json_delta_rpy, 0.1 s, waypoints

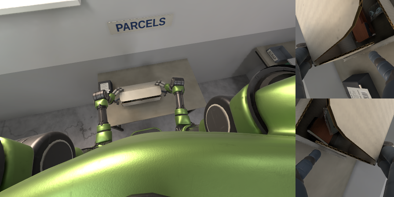R 495 -201 957, 53 52 -67, 47 47 75, 87, tips 0 -53 146, 12 52 147, -12 52 147. L 498 150 957, 52 -54 -66, -46 47 -75, 87, tips 0 53 146, 12 -51 147, -12 -52 147. Base. Head -12 69. Camera 87 -11 1814, 35 -7 -93, -20 -98 0

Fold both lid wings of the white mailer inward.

{"right": {"position": {"x": -14.6, "y": -8.4, "z": -17.5}, "rotation": {"roll": -10.2, "pitch": 10.5, "yaw": 6.1}, "thumb": {"thumb_x": 0.0, "thumb_y": 0.1, "thumb_z": 0.0}, "index": {"index_x": 0.0, "index_y": -3.0, "index_z": 0.4}, "middle": {"middle_x": 0.0, "middle_y": -0.2, "middle_z": 0.0}}, "left": {"position": {"x": -14.5, "y": 8.8, "z": -18.5}, "rotation": {"roll": 10.6, "pitch": 10.1, "yaw": -6.1}, "thumb": {"thumb_x": 0.0, "thumb_y": -0.7, "thumb_z": -0.9}, "index": {"index_x": 0.0, "index_y": 1.1, "index_z": -0.3}, "middle": {"middle_x": 0.0, "middle_y": 1.3, "middle_z": 0.0}}, "base": {"forward": 0.4, "left": 0.0, "turn_left": 0.0}, "head": {"pan": -0.7, "tilt": -0.4}}
